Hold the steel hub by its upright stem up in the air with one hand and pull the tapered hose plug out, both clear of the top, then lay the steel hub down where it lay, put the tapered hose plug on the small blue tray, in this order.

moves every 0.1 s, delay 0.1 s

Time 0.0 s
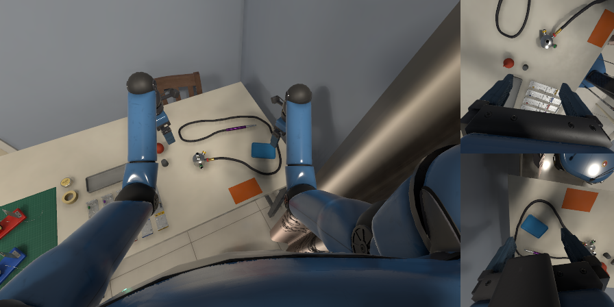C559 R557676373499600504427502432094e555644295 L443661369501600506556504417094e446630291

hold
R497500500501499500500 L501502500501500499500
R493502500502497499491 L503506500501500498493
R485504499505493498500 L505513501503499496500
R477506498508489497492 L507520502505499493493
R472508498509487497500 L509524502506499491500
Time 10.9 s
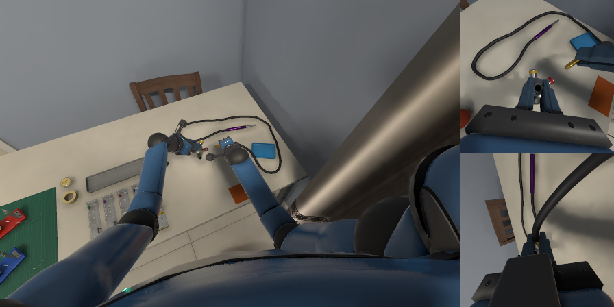C559 R497702383473566570534574443012e546652270 L467703383545576548573500432017e446640277

R541514508498499500500 L502530495500503500500
R544514509498499500500 L501529495500504500500
R545514509497499500500 L500523496
R545514508497499499500 L500517497500501500500
R545515508498498499500 L500510498
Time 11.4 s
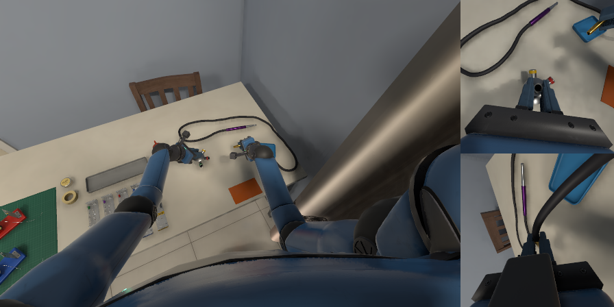C559 R520710388471569566535572440012e550652271 L467719381547576545569500428017e445635284

R545514508498498500500 L500505499500501500527
R543512508498499500500
R539512507497499499500 L500500499
R528509505
R518506503
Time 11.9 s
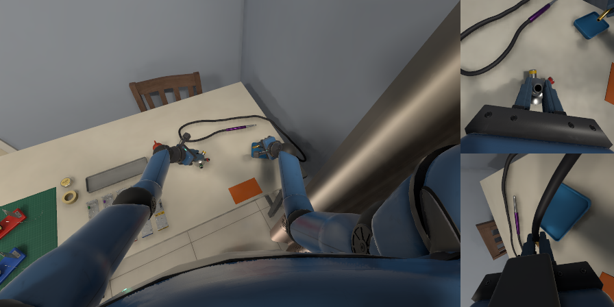C559 R543718392469572562538569438012e555650279 L467721381548576545568500427031e444632289

R509503501
L500500499
hold
hold
R498502500497499500500 L497494497
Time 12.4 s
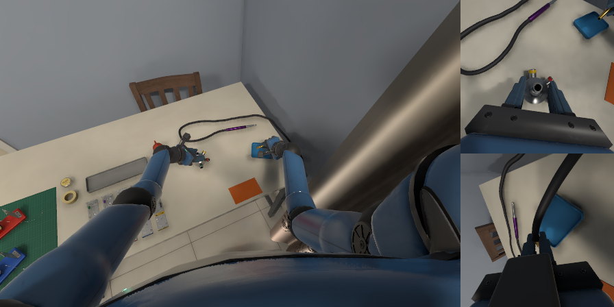C559 R546719393470572562538569438012e557649282 L467721381548576545568500427044e444632289

R497505500495498499500 L493487493
R496510500493497498500 L488480488
R495515499492496498500 L484473485
R496516500493497498500 L482468482
R497518499495498499500 L481466481
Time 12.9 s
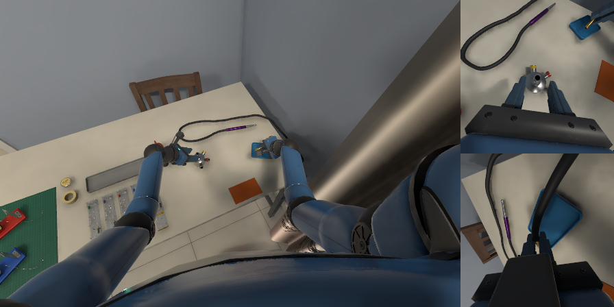C559 R544724393469579552542561433012e557647288 L461711375548576545568500427044e443641275

R499515499 L483470484
R500509500 L488479489500500500500
R500504500 L494489494
L498496498
R500500500
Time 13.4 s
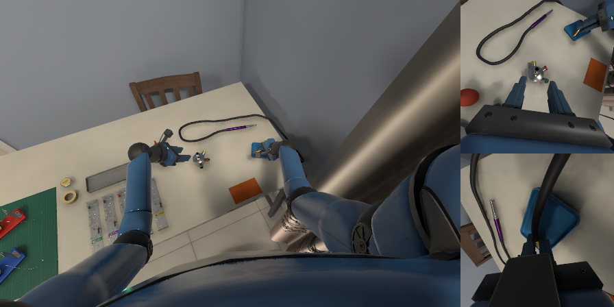C559 R544730393468581549543558431012e557644294 L455700369548576545568500427044e442646265

hold
hold
hold
R500500499500500500511
hold
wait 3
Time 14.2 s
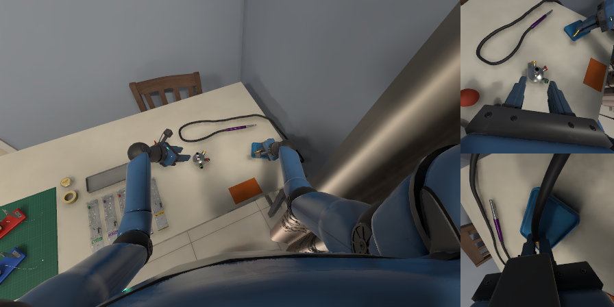C559 R543730393468581549543558431012e557644294 L455700369548576545568500427044e442646265

hold
R501499500
R501496498
R501492494500500500507
R501486489500501499500
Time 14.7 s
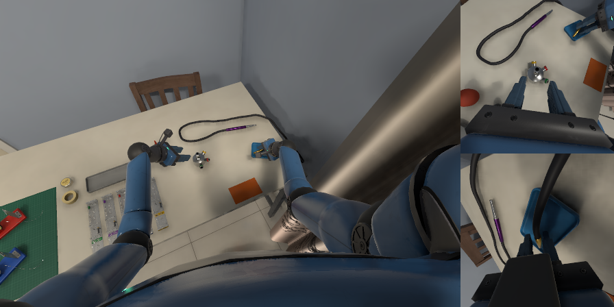C559 R544730393468581549544558431023e557645293 L455700369548576545568500427044e442646265

R502480486501501498500
R503474482503503497500
R504470480504505495500
R504469480505506493500
R503472483505506493500
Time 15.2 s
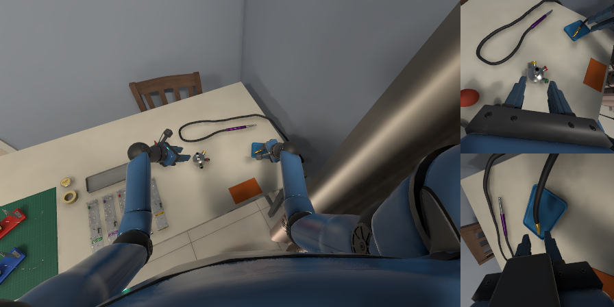C559 R545718384475581553543558431030e555651276 L455700369548576545568500427044e442646265

R502479488504505495500
R502487493503503496500
R501495497 L500500500
hold
R500500500
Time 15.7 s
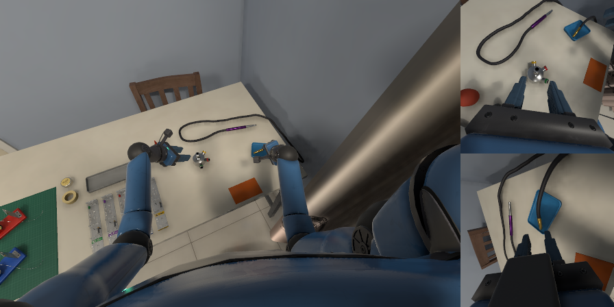C559 R547708379486579560544559432030e554653264 L455700369548576545568500427044e442646265

hold
hold
hold
hold
hold
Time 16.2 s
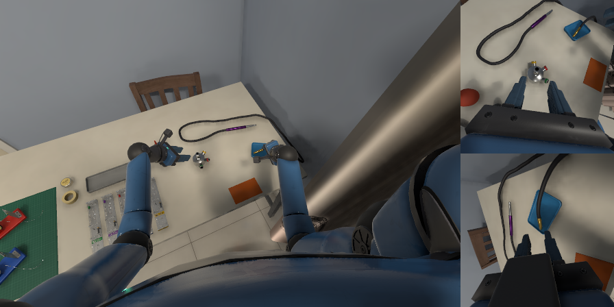C559 R546708379486579560544559432030e554653264 L455700369548576545568500427044e442646265

hold
hold
hold
hold
hold
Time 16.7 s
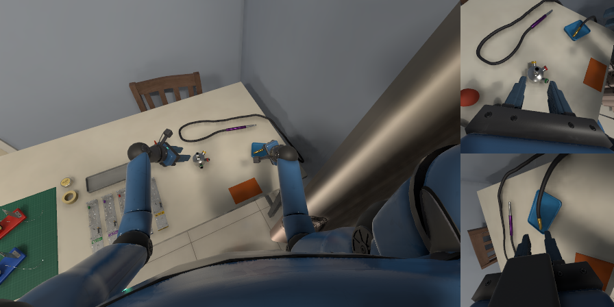C559 R546708378486579560544559432030e554653264 L455700369548576545568500427044e442646265

done
